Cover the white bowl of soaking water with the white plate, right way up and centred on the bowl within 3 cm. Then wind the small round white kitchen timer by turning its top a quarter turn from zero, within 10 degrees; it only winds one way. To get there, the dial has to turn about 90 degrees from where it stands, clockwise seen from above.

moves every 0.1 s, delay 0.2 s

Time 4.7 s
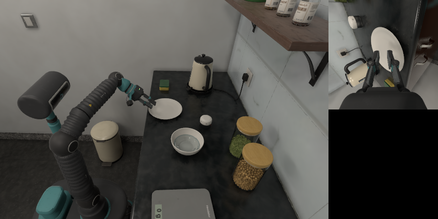C539 R484656461577563495437577507021e401640379

R504503510499498499500
hold
hold
hold
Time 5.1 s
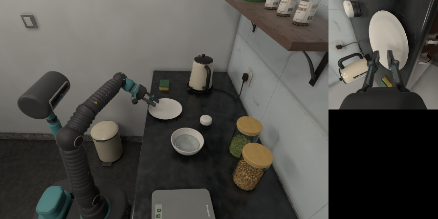C539 R487658468579562497438579502021e402641383

hold
R501504500
R501509500
R501514500
R501516500
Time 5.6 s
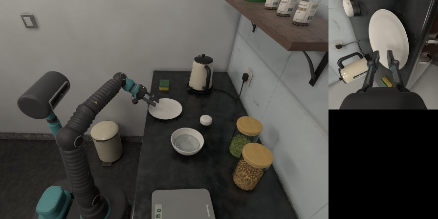C539 R487659468579562497438579502021e402641383

R501515501
R500511500
R497506500
R495502500
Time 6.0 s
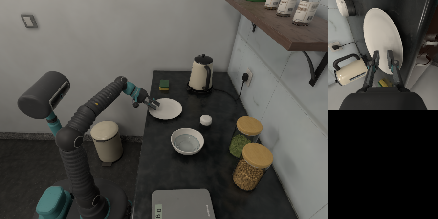C539 R487665468579562497438579502021e402641382

R492501500
R488500500
R486500500
R486500500
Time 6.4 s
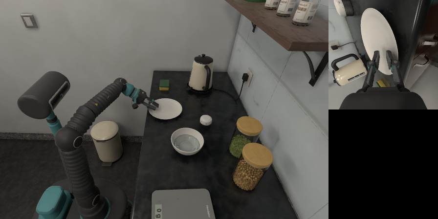C539 R485666468579562497438579502020e401641382

R486500500
R487500500
R490500500
R492499501
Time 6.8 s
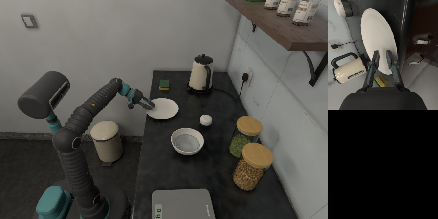C539 R480666468579562497438579502020e400640380

R494494500
R494488500500500499500
R489484500500500496500
R481485501500500492500
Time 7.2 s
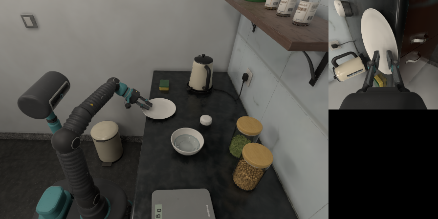C539 R476665468579562497438579502020e400640379

R472489500500500486500
R467496501500500483500
R473506501500500486500
R484513500499500491500
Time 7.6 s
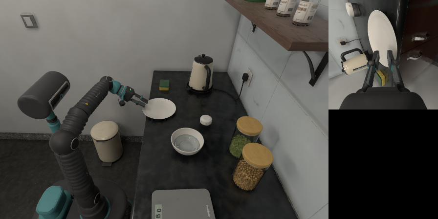C539 R467660469587550497451587502021e398640375

R494516500499500496500
R499515500
R501510500500500500500
hold
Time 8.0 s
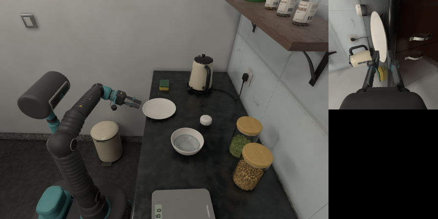C539 R461664469592539497461592501021e398640375

hold
hold
hold
R505501500
R510503500
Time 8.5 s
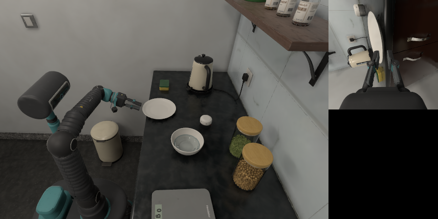C539 R461666469592539497461592501021e398640375

R513505500
R514505499
R513505499
R511505499
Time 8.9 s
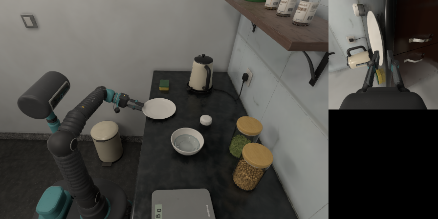C539 R466668469592539497461592501021e398640375

R508504500
R506502500
hold
hold
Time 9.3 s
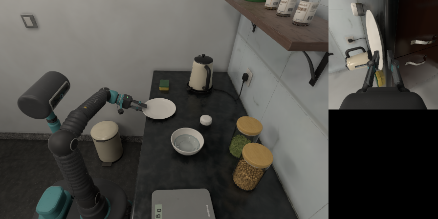C539 R469669469592539497461592501021e398640376

R500500500500500500480
hold
hold
hold
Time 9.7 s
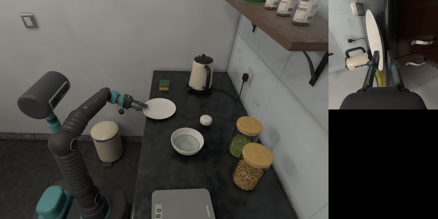C539 R470670469592539497461592501020e398640376

hold
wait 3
R500497499
R500493498
R502487493
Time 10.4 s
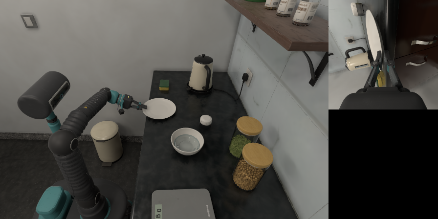C539 R470670469592539497461592501004e398640376

R506482487
R510478478500500498500
R514476470
R516474464
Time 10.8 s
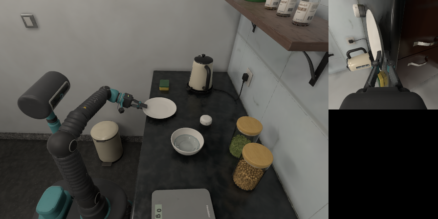C539 R472664465592540497460592501004e397640371

R518475461
R518475461
R518475460
R518478459
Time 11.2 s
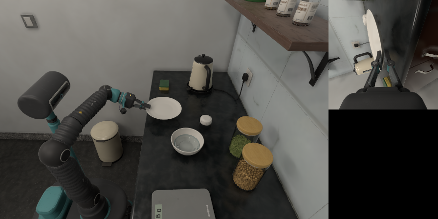C539 R478655450592540497460592501004e393641360

R519483457
R521489455
R521494454
R522498453
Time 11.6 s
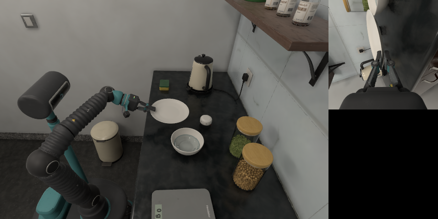C539 R486647433592540497460592501004e385643352

R522499452
R521501454
R519503458
R516506463
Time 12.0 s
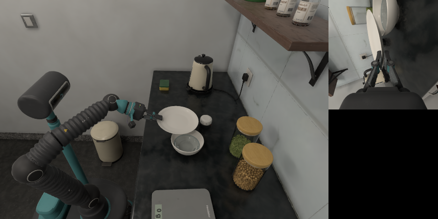C539 R495646413592540498460592501004e373646351

R514507469
R510505478
R507503486
hold
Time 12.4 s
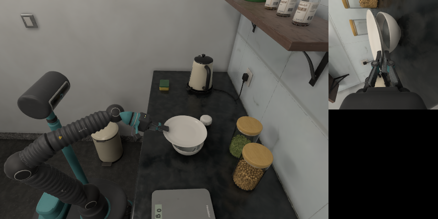C539 R502648399592539497461592501004e366647356

hold
R500500500500500498500
hold
hold
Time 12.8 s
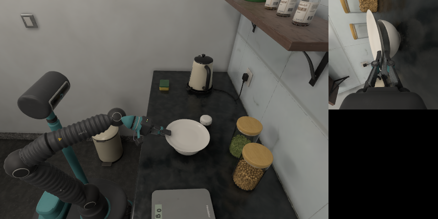C539 R503649397592539497461592501004e365647356

hold
R500500500
R500502500500500498500
R500505500
R499505499500500498500
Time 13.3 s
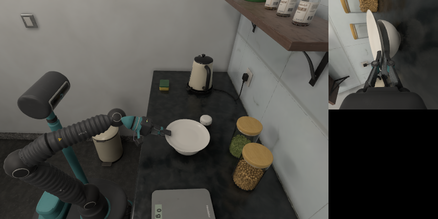C539 R503649397592539497461592501004e365647356

R499505499500500498500
R500505499500500497500
R500505500
R500504499
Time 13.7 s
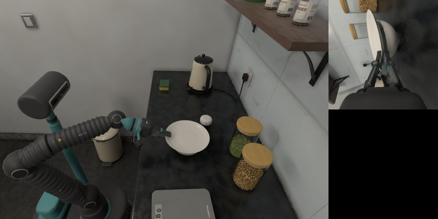C539 R503652397593537497463593501004e364647356

R500504499
R500504499
R499503500
R500499500
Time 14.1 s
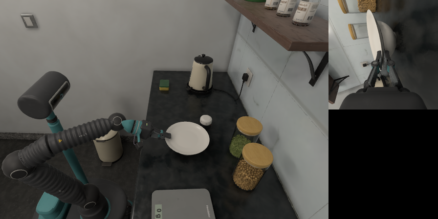C539 R503654396593536497464593501004e363647356

hold
hold
hold
hold
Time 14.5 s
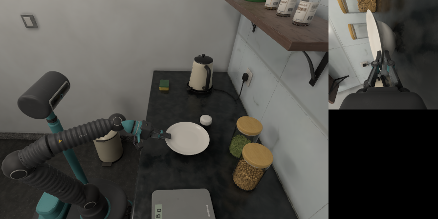C539 R503654396593536497464593501004e364647356

hold
R499500500500500500516
hold
hold
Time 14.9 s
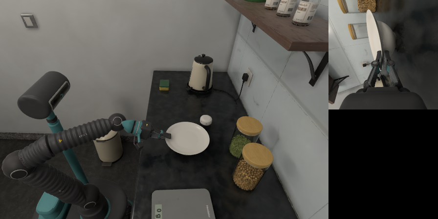C539 R503654396593536497464593501004e364647356

hold
hold
R500500499
hold
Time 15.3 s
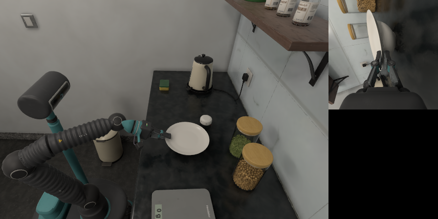C539 R503654397593537497463593501011e364647355

hold
hold
R496498500
R491496500
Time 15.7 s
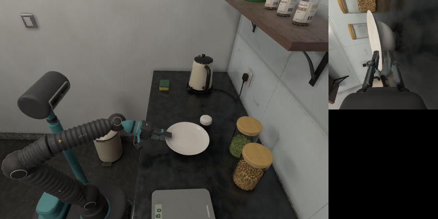C539 R503654396593536497464593501022e363647355

R484492501499500500500
R480488503497499501500
R483481506493497501500
R489476508489496501500
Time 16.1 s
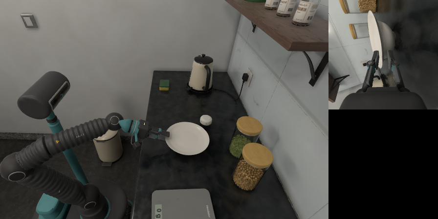C539 R498652397593536497464593500022e361649351

R497474511485494501500
R503474514483493501500
R512481516482493501500
R521488517482493500503
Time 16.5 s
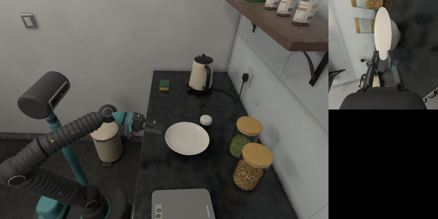C539 R494643400593537497463592485022e364649349

R527494517482493499500
R530496518482493499511
R531497518482493499500
R531497518482493499518
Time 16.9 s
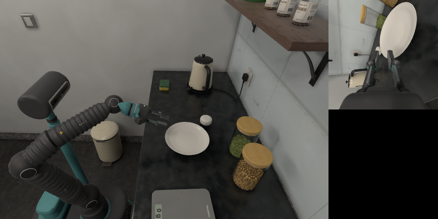C539 R503637407593537496466582455022e376644357

R530499518482493499500
R530501518482493499511
R530503518482494499500
R530505518482494499512
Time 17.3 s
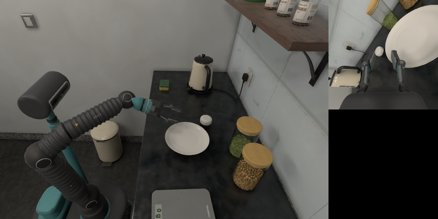C539 R516637415593536496471568432045e387641365

R530507518482493499500
R530507517482493499512
R529507517482494499500
R528508517482494499508
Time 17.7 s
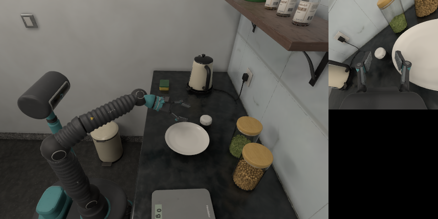C539 R527638421594534496478550416062e395640371

R527512516482494499500
R526516515482494499505
R524518515482494499500
R522518513484494500500
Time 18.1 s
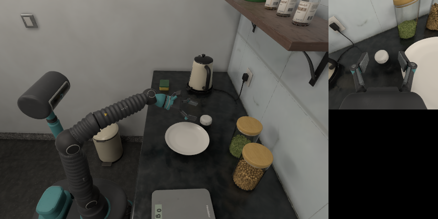C539 R541643429594532495487523404079e408641380

R517514510487495500500
R511510507491497499500
R505504504
R502502501
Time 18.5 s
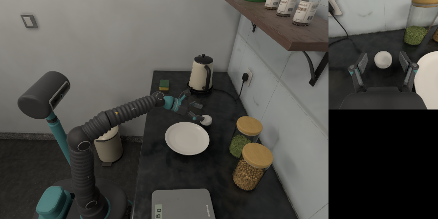C539 R549650434595531495494502400081e414642384

R500499499500500500500
R500500500
hold
hold
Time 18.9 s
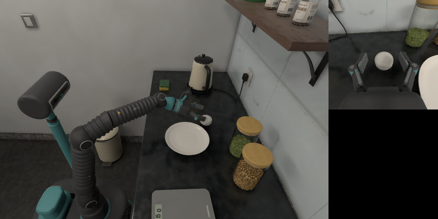C539 R550650434595531495495500400081e415642384

hold
R502502499
R504506499
R507511500
R508514500500500500497
R510516499
